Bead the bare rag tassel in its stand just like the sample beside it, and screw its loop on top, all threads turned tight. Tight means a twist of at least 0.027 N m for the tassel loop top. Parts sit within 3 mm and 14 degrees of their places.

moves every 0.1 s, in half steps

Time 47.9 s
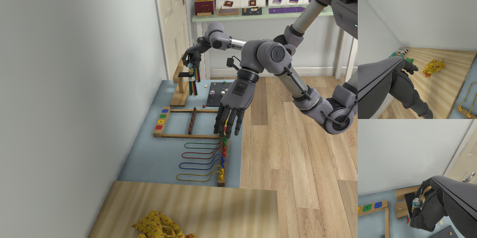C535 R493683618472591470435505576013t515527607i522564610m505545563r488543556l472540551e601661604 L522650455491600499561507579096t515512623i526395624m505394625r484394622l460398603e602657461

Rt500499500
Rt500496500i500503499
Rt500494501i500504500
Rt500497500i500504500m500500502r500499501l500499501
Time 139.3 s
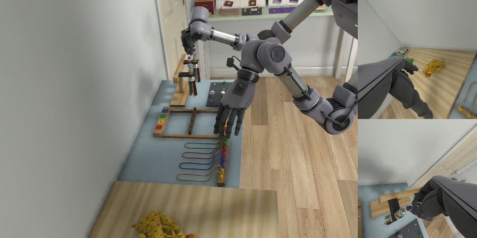C535 R494662619502600504451497587003t514536624i521551624m505557625r488543556l472540551e579647588 L522650455491600499561506579096t515512623i526395624m505394625r484394622l460398603e602657461

R504500499496438501500
R504500501496442501500
R504500501496450501500
R502498500498460500500
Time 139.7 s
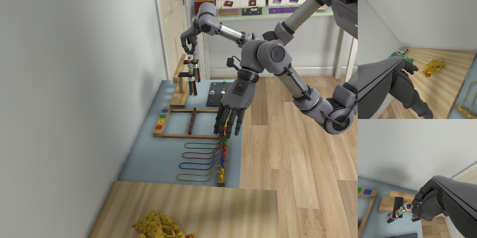C535 R494662619501600502420499560003t514536624i521551624m505557625r488543556l472540551e585652595 L522650455491600499561506579096t515512623i526395624m505394625r484394622l460398603e602657461

R502500500498468498500
R502500500498476498500
R502500502498482500500
R500500500498488500500
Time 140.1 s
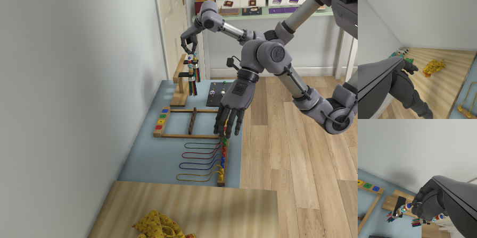C535 R495662619501600501409500542003t514536624i521551624m505557625r488543556l472540551e587653600 L522650455491600499561506579096t515512623i526395624m505394625r484394622l460398603e602657461

R500500500498492500500
R500498500500494500500
R500500500500496500500
hold
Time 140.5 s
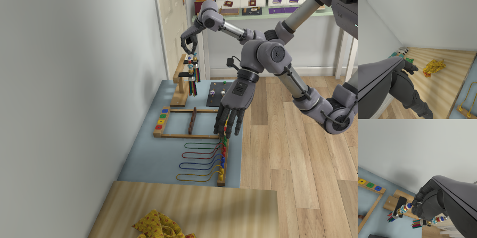C535 R495662619501600501408500538003t514536624i521551624m505557625r488543556l472540551e587653601 L522650455491600499561506579096t515512623i526395624m505394625r484394622l460398603e602657461

hold
hold
R496500499
R491500496
R488500492
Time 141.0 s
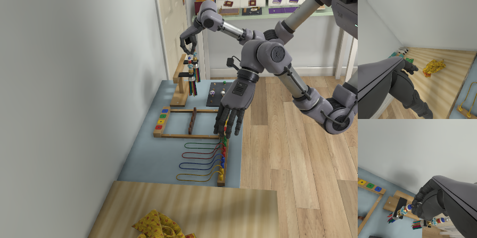C535 R494662618501600501408500538003t514536624i521551624m505557625r488543556l472540551e587653601 L522650455491600499561507579096t515512623i526395624m505394625r484394622l460398603e602657461

R488502492
R493502495
R495502497t502512496i500499500
R498504498
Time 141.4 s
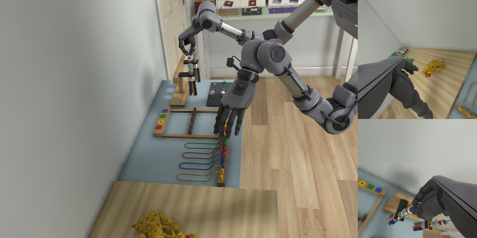C535 R492662617501600501408500538003t514536624i521551624m505557625r488543556l472540551e585652599 L522650455491600499561507579096t515512623i526395624m505394625r484394622l460398603e602657461

R498506498
R500506500t501510497i500499500m500491495
R500506500t500507498i500501500m500492496
hold
